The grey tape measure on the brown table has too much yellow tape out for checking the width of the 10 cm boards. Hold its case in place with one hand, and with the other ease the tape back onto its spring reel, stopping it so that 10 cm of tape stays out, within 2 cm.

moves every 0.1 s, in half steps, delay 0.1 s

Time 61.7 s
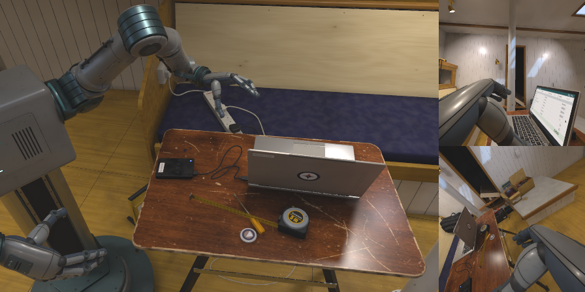C544 R432644340539545581573538444093t515490622i521603619m504605623r487605619l472601598e309609311 L511655455543553427417555491093t515510622i521397619m504395623r487394619l472398598e457587431

hold
Rm500499500
Ri498500500m500485501r500493502l500498501
Ri496500500m500461494r500464501l501481507
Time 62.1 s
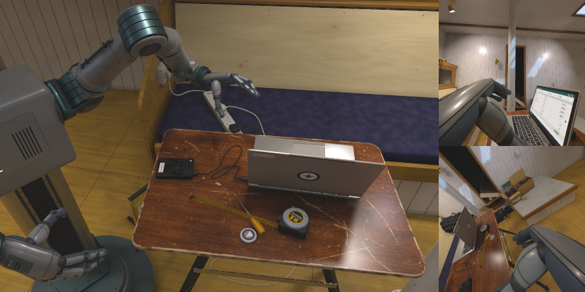C544 R432644340539545581573538444093t515490622i521603619m504604623r487605620l472601598e309609311 L511655455543553427417555491093t515510622i521397619m504395623r487394619l472398598e457587431

Ri495500500m501443477r501442485l504457503
Rm502450466r503440464l509440482
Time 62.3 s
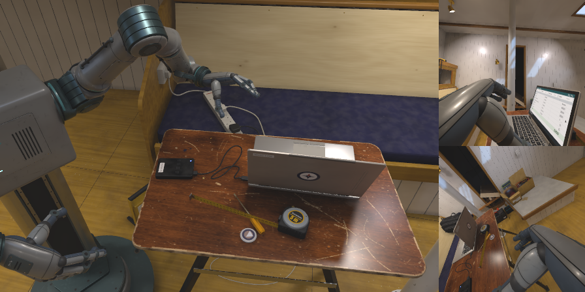C544 R432644340539544581573539444085t515490622i518603619m504577621r487582623l472590604e309609311 L511655455543553427417555491093t515510622i521397619m504395623r487394619l472398598e457587431

Rm502472471r504463462l509453467
Rr503485473
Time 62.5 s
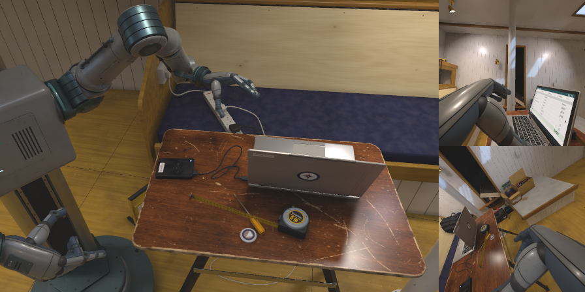C544 R432644340539544581573539444068t515490622i516603619m505542597r490539598l477546595e309609311 L511655455543553427417555491093t515510622i521397619m504395623r487394619l472398598e457587431

Rm501497494l502495488
Rr500499495l501499498
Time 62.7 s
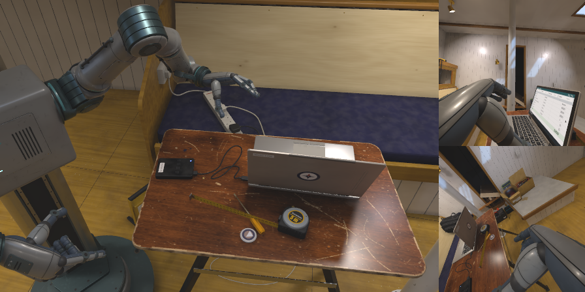C544 R432644340539544581573539444065t515490622i516603619m507537587r491532580l481533574e309609311 L511655455543553427417555491093t515510622i521397619m504395623r487394619l472398598e457587431

Rm500499499l501499498 Lm500501500
Rr500500498 Li498500500m500515501r500508502l500502501
Rl501499498 Li496500500m500539494r500536501l501519507
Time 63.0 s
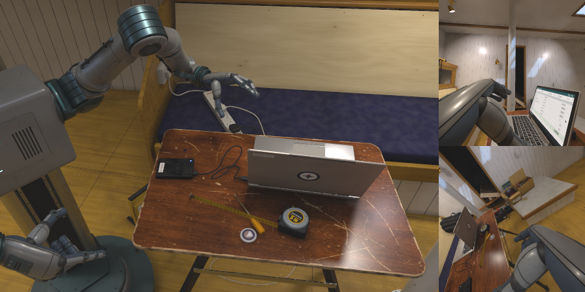C544 R432644340539544581573539444065t515490622i516603619m506536587r491532579l481533573e309609311 L511655455543553427417555491093t515510622i521397619m504399623r487396620l472399599e457587431

Rl501500498 Li495500500m501557477r501558485l504543503
Lm502550466r503559464l509560482
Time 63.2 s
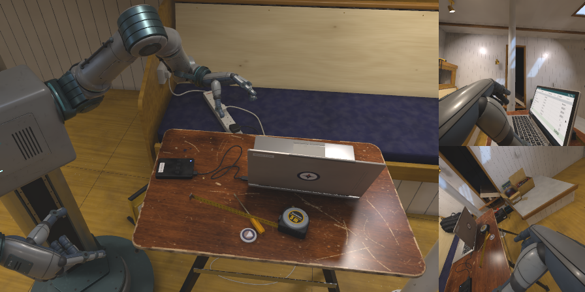C544 R432644340539544581573539444065t515490622i516603619m506536587r491532579l481532572e309609311 L511655455543553427417555491080t515510622i517397619m504435617r487431620l473420605e457587431

Lm502528471r504537462l509547467
Lr503515473
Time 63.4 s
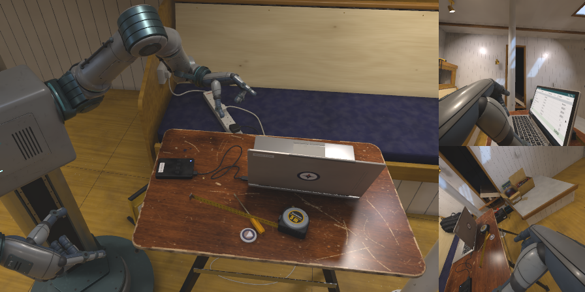C544 R432644340539544581573539444065t515490622i516603619m506536587r491532578l481532571e309609311 L511655455543553427417555491067t515510622i516397619m506461593r490464591l479461587e457587431

Lm501503494l502505488
Rt500501500i500499500 Lt500499500i500501500r500501494l502502494
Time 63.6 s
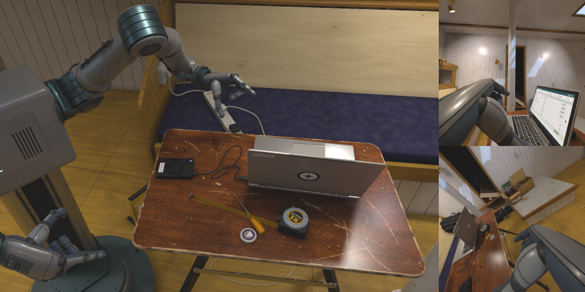C544 R432644340539544581573539444065t515490622i516603619m506536587r491532578l481532571e309609311 L511655455543553427417555491065t515510622i516397619m506463588r491468582l481466575e457587431

R500500500496500499500t500512500i499489503 L506496492501500496500t500496501i500503501m500501498r500501497
R502502501491498498500t500512500i499490503 L516488479502500491500t500491502i500508502m500501496r500502496l502501496
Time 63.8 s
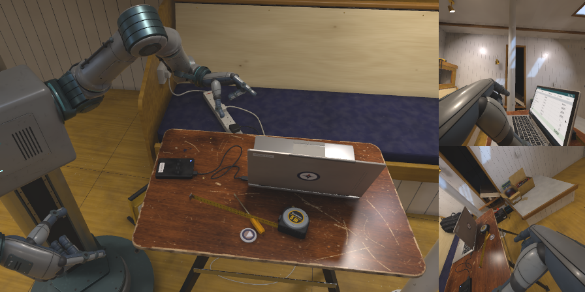C544 R432644340539545580573538443060t515493622i516600620m506536587r491532578l481532571e309609311 L511654454544553427418556491063t515509622i516398619m507464587r491468579l481468572e457587430

R506502502482494497500t500511500 L532472457504498481500t500497501i500502501m500500499r500500499l501500499
R510504503472490494500t500512500i500490502 L550454430508496466500t500495501i500504501m500501498r500500497l501500498
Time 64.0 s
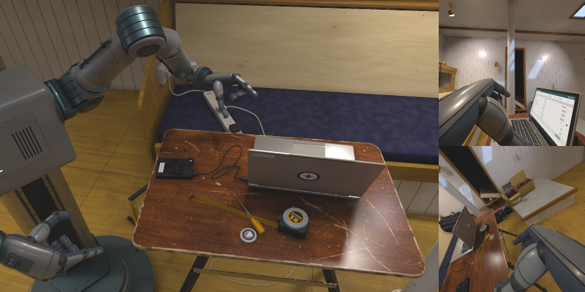C544 R433645340538550578575534443048t515502622i515593621m506536587r491532578l481532571e309608311 L514652450548551428422561491056t515504623i516402620m507464585r491469577l482468570e456586427

R512504504464488491500t500511500i500489502 L559442414508492459500t500505499i500496499m500500502r500499501l500500501
R511504508463486490500t500509500i500488501 L559436412510490457500r500500501
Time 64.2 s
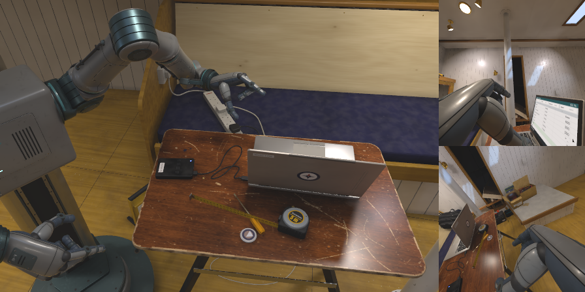C544 R434645340536556574577527442041t515507622i515589622m506536587r491532578l481532571e310607312 L520647444554547430429570492055t515503624i516402620m507464585r491469577l482468569e454586424

R512502511463486490500t500506500i500487501 L556432412508486459500m500499502
R514502515464486491500t500504500i500489500 L552430414509482462500
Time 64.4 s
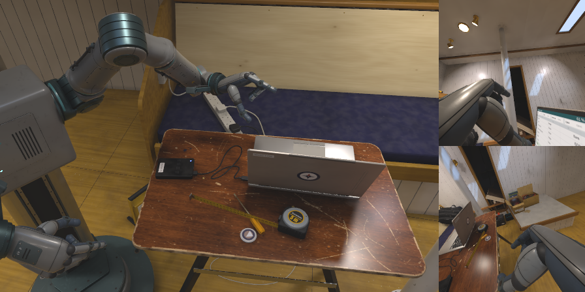C544 R435646341535565568581515444031t515513622i515581623m506536587r491532578l481532571e312604312 L526640434564540434442581492061t515508623i516399619m507464586r492469578l481468570e449585417

R513500520466484489500t500504500i500491500 L549428414508476463500
R512502521467484490500t500506500i500490500 L548426416508472463500
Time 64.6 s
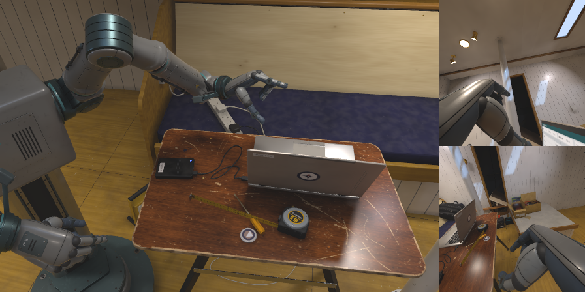C544 R437647343534574558586502448024t515516622i515572623m506536587r491532578l481532571e314600314 L534630423576530442457590491063t515509622i516399619m506464587r492469578l481468571e441582410

R512504524466482489500t500508500e520466517 L546424415508468466500
R514506528466480489500t500508499i500493499 L544424418508462469500
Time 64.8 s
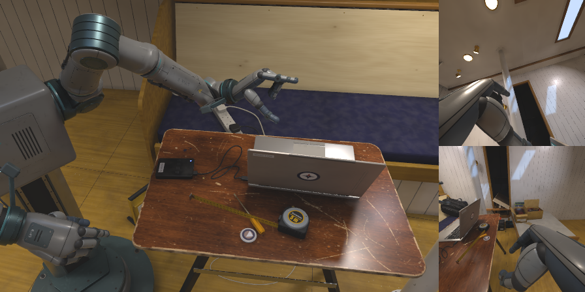C544 R438647344533578553588495452018t515519622i515568623m506536587r491532578l481532571e315599314 L538624416583524450467594490063t515509622i516399619m506464587r492469578l481468571e438582408

R515508534469480492500t500511500 L539430424508458476500
R515510536472482491500t500502500i500499500 L533440430508456483500
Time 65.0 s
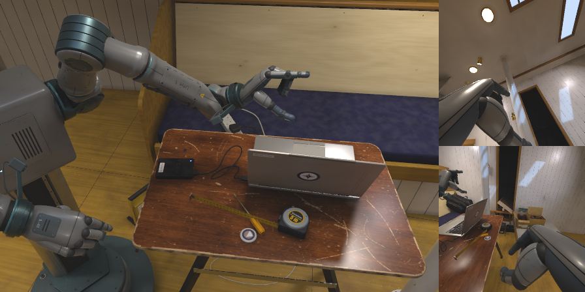C544 R439648348532584545591486461011t515524622i516564622m506536587r491532578l481532571e318595316 L543615407592516463479597490063t515509622i516399619m506464587r492469578l481468571e433581405

R514514538472482491500t501508497i502490498m500499498r500499498l501500499 L527454438509454492500e474494491
R512518541474482491500t500505500i500500501m499500500r500500499l501500500 L522470447510454500500e485490504
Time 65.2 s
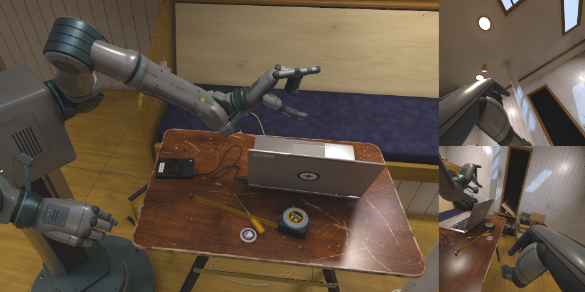C544 R441649351532587538593479469008t515527622i516563622m506536587r491532578l481532571e321591319 L547609400597512479486598490063t515509622i516399619m506464587r492469578l481468571e429581403

R514520545478484493500t500503500i500501500m500501500 L519484454508454509500e490496500
R515526546481486496500t499501501m500501501 L514500458510456517500e499498502
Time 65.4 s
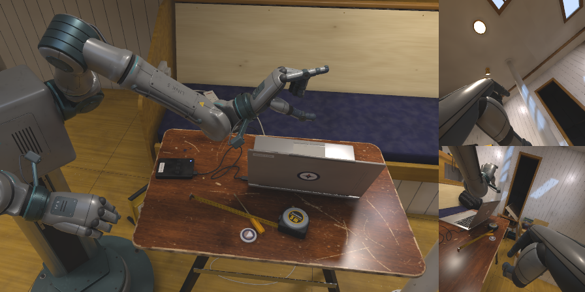C544 R443652357532590530594473479002t515532622i516561622m506536586r491532578l482532570e327587322 L550606394599515501486599491063t515509622i516398619m506464587r492469578l481468571e427580403

R518530546484488495500t500508497i501490497m500500499r500499499l501500499 L511518458511460526500e506498505
R520534547486490495500t502519492i503478493m500498496r500499496l501499497 L507534460512462534500
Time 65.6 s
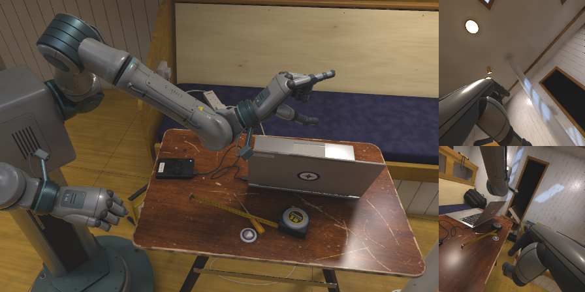C544 R444655361532591527595471484002t515532622i516561622m506537587r491532578l482532570e329587322 L550607391597520512480598492063t515509622i516398619m506464587r492469578l481468571e427580403

R523536550491496496500t500499501i499505501m500500501r500499500l500500501 L502554464513468542500
R527538550494500495500i498511503m500500502r500500501 L498570463516474549500
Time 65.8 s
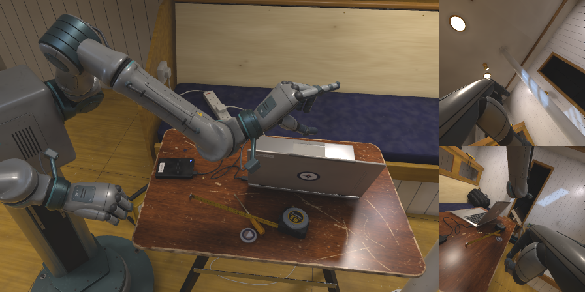C544 R446659366533592523594469489000t516540619i517551619m506535584r492531576l482532568e335590320 L551612387591532526468595493063t515509622i516398619m506464587r492469578l481468571e428580403

R531540548498504496500m500501502 L494582465516480555500
R534540548504508495500t500497501 L491592466517486558500
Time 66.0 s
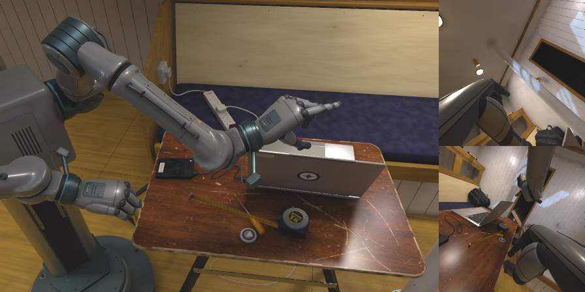C544 R450663371534592521594468488000t515534621i516561622m506536587r492531578l482532570e341594319 L550621384581547536452587495063t515509622i516398619m506464587r492469578l481468571e430581402

R536538545508514493500 L488598469517494558500
R539536542513518492500 L486606469516502562500
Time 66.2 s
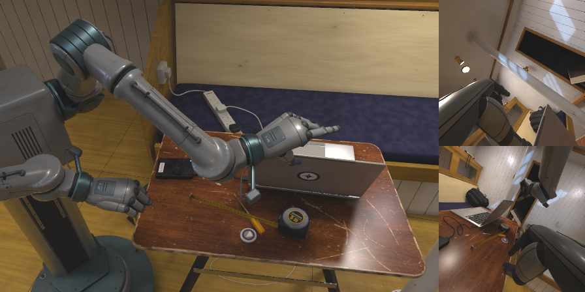C544 R455668377537590522592466482002t515533622i516562622m506536587r492531578l482532570e353601319 L547635379564563544430571499063t515509622i516398619m506464587r492469578l481468571e435583403

R542532537517520490500 L486608472516510559500
R545534536520524490500e564564508 L486612475516518559500
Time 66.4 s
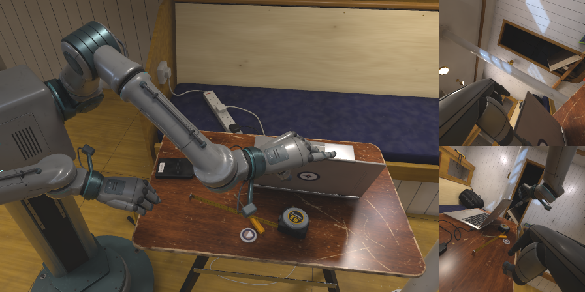C544 R458671380541588524590465476002t515533622i516562622m506536587r492531578l482532570e356603319 L546644377553571546419559503063t515509622i516398619m506464587r492469578l481468571e437584404

R546530532523526490500 L492612484514524555500
R544528528526526489500 L496612492512530551500
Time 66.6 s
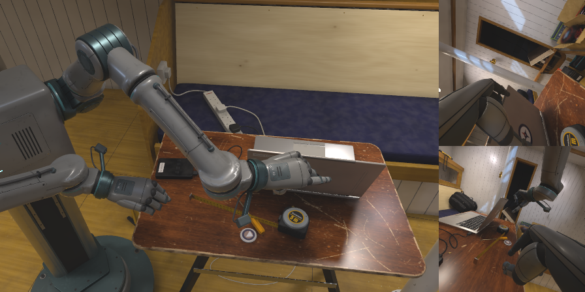C544 R465675385548583528585464461002t515533622i516562622m506536587r492531578l482532570e367613321 L544659374538580547407535515063t515509622i516398619m506464587r492469578l481468571e445587408

R539520524524524488500 L502600501509530542500
R530516517518520489500 L507578508506528529500
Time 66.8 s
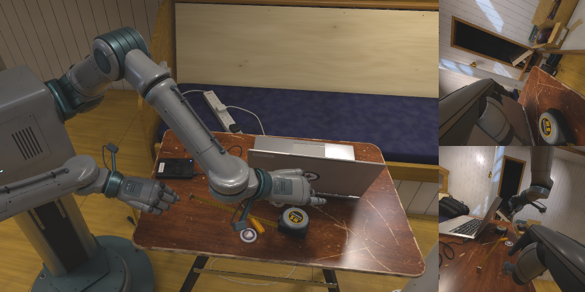C544 R468677387552580530581465453002t515533622i516562622m506536587r492531578l482532570e370616322 L543668374531583546405522524063t515509622i516398619m506464587r492469578l481468571e449589410

R520510510513514492500 L507554510504522518500
R512506504508508496500 L506536509503514510500
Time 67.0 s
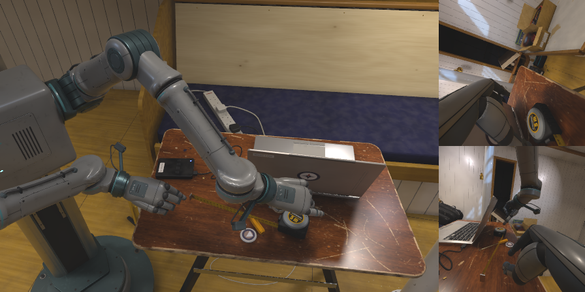C544 R472678389557576531576465445002t515533622i516562622m506536587r492531578l482532570e374621324 L544676374527585545407512534063t515509622i516398619m506464587r492469578l481468571e454591414

R506502502504504498500 L504518505502506504500
hold
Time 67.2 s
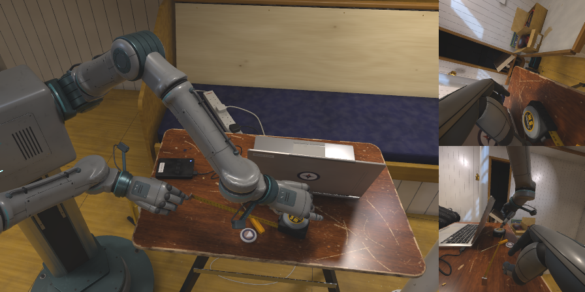C544 R473678389559574532574466443002t515533622i516562622m506536587r492531578l482532570e375623325 L544679375527585545408509538063t515509622i516398619m506464587r492469578l481468571e456593415

hold
R500502500 L500500500i500501500
R500504500 L500504503t500498500i500503501
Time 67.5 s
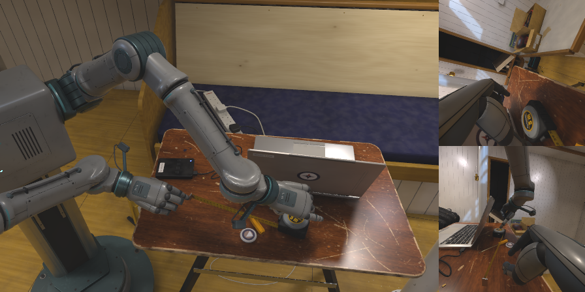C544 R473678389559574532574466442002t515533622i516562622m506536587r492531578l482532570e375623325 L544680375527585545408509538063t515509622i516398619m506464587r492469578l481468571e457593416

R500508503 L500512507t500492501i500508502m500501497r500501497l501500498
R502514507 L499524512t500497500i500501500m500500499r500500499l501500500
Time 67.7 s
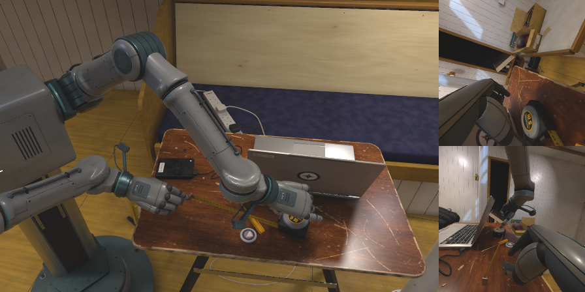C544 R473679389559574532574466442002t515533622i516562622m506536587r492531578l482532570e376623325 L545680376527585545408509538061t515507623i516401620m506464587r492469578l481468571e457593416

R506518509 L499534514t500487501i500509502m500501497r500501497l501500498
R506522512 L499540514t500503499i500495499m500500502r500499501l500499501e504512491
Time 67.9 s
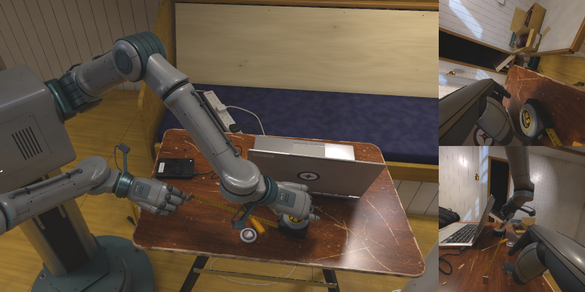C544 R473681390559574532574466442002t515533622i516562622m506536587r492531578l482532570e377625326 L544683377527585545408509538055t515504623i516403620m507464585r492469577l482468570e457594415

R506522512 L500542510e504514488
R504520511 L501534506500502500500e504514491
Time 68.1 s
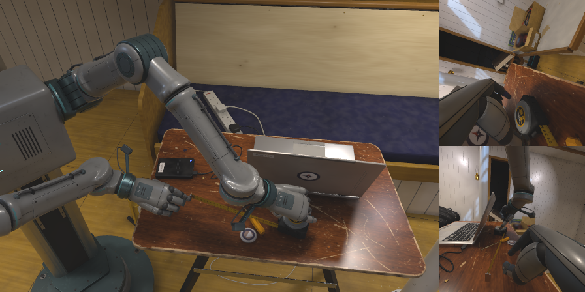C544 R474683392559574532574466442002t515533622i516562622m506536587r492531578l482532570e378626327 L544688379527585545408509538053t515502623i516403621m507464586r492469577l481468569e458596414

R504520511 L499528504t500496499i499505501l501500501
R504516511 L500516503t500489500i499511503
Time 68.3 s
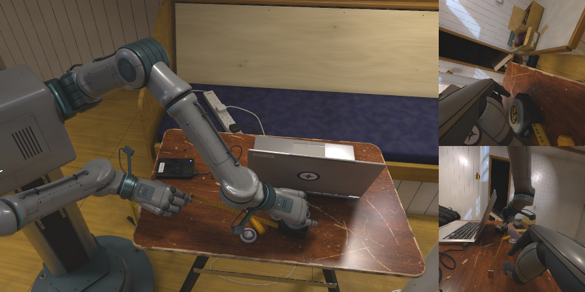C544 R475685393559574532574466442002t515533622i516562622m506536587r492531578l482532570e380627328 L544691379527585545408509538059t515506622i516400620m506464587r492468578l481467570e458597413

R504512511 L500510500t500488500
R502508507 Lt500489500i500505501
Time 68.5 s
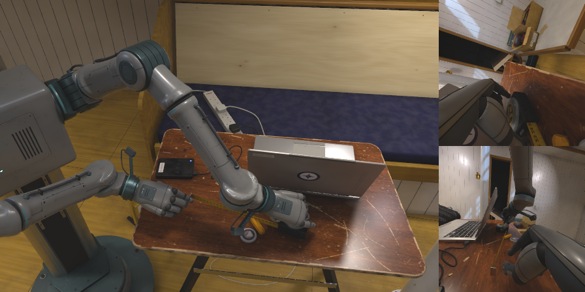C544 R475687394559574532574466442002t515533622i516562622m506536587r492531578l482532570e380628329 L544693379527585545408509539051t515500622i515406621m506464587r492468578l482468571e458598413

R502506504 L500504500t501494500i501506501m500500499r500501499
Lt502478499i502523502m500501497r500501496l501501497
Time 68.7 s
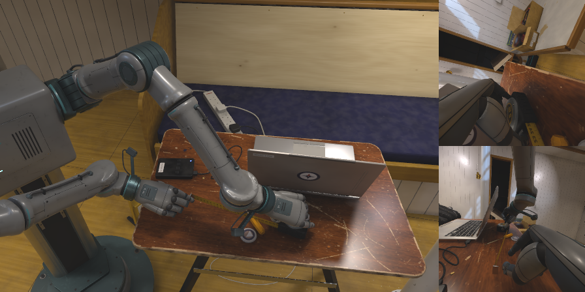C544 R475688395559574532574466442002t515533622i516562622m506536587r492531578l482532570e381629330 L544693379527585545408509538047t514497622i515406621m507464587r492468578l482468571e459598413

Lt503463495i503539499m500502496
Lt504459493i504542497m500502496r500501496l502501496
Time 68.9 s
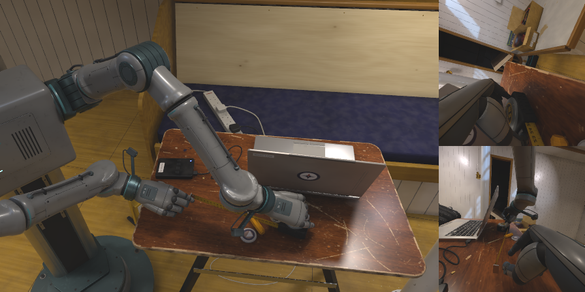C544 R475688395559574532574466442002t515533622i516562622m506536587r492531578l482532570e381629330 L544693379527585545408509539046t514497622i515408622m507465585r492469576l482468569e459598413

Lt504456491i504543496m500502496r500501496l502500496
Lm500502496r500501496l502500496
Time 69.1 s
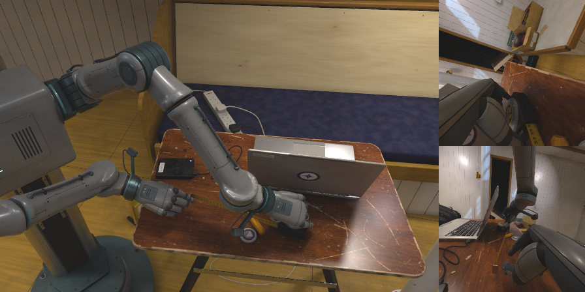C544 R475688395559574532574466442002t515533622i516562622m506536587r492531578l482532570e381629330 L544693379527585545408509539045t514497622i515410622m507466583r492469574l483469567e459598413

Lt505455490m500501496r500501496l501501496
Lm500501496r500501496l501501496
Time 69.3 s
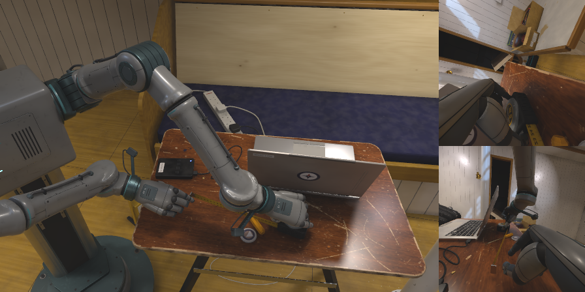C544 R475688395559574532574466442002t515533622i516562622m506536587r492531578l482532570e381629330 L544693379527585544408509538044t514497622i516410622m507467581r492470572l483469564e459598413

Lm500501496r500501496l501501496
Lm500501496r500501496
Lm500501496r500501496
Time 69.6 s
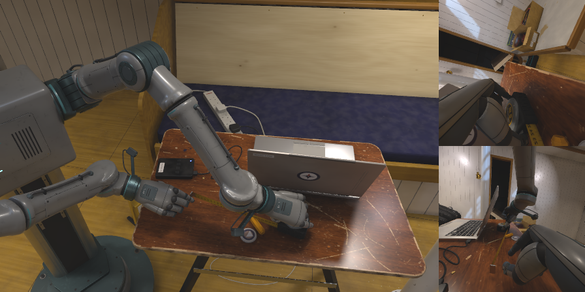C544 R475688395559574532574466442002t515533622i516562622m506536587r492531578l482532570e381629330 L544693379527585545408509539043t514497623i516410622m507468576r492471569l484470560e459598413

R502504501 Lt506456490m500500497r500500496l500499499
R500506503500502500500
R501512508 Lm500499498r499500497l500499499
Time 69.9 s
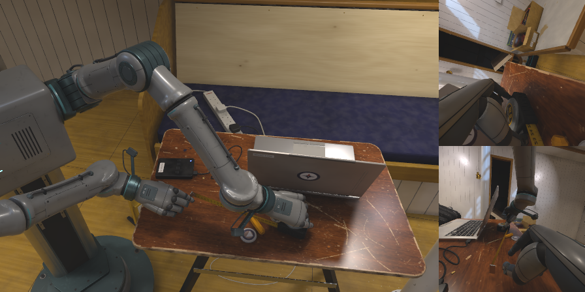C544 R475688395559574532574466442002t515533622i516562622m506536587r492531578l482532570e381629330 L544693379527585545408509539043t514497623i516410622m507468573r492472566l483470558e459598413

R500516513500502500500
R502516514500502500500 Lm500499498r500500497
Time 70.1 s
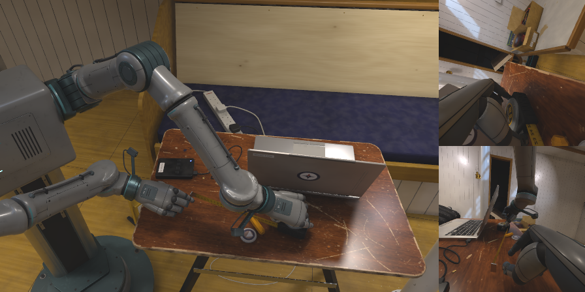C544 R475689396559574531574466442002t515533622i516562622m506536587r492531578l482532570e382629331 L544693379527585545408509539043t514497623i516410622m507468572r492471565l483469557e459598413

R504516515500502500500e510514513
R504516515500502500500e510514513
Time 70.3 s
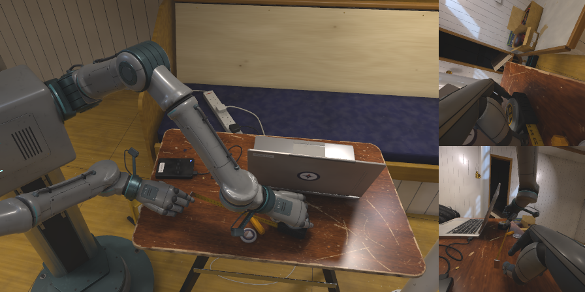C544 R475691397560574531573466441002t515533622i516562622m506536587r492531578l482532570e383630332 L544693379527585545408509539044t514497623i516410622m507468571r492472565l483469557e459598413

R502512517500502500500t500502500i500499500e512512517
R505508514500502500500t501506498i501494499m500499499r500500499l501500499e509508512
